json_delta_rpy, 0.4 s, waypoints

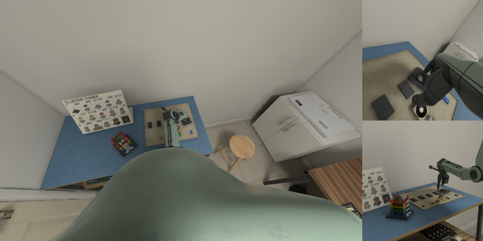R 647 -115 81, 18 7 -98, 41 -91 1, 51, tips 19 8 148, 19 104 150, 8 52 90, -14 49 79. Base. Camera 98 -14 941, 52 -11 -85, -20 -98 0

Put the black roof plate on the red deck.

{"arm": {"position": {"x": 11.4, "y": -53.4, "z": -19.0}, "rotation": {"roll": 0.9, "pitch": -0.4, "yaw": -10.6}, "thumb": {"thumb_x": -0.1, "thumb_y": 0.3, "thumb_z": -0.1}, "index": {"index_x": 0.0, "index_y": 0.2, "index_z": 0.0}, "middle": {"middle_x": 0.0, "middle_y": 0.0, "middle_z": 0.1}, "ring": {"ring_x": 0.0, "ring_y": 0.3, "ring_z": -0.6}}}
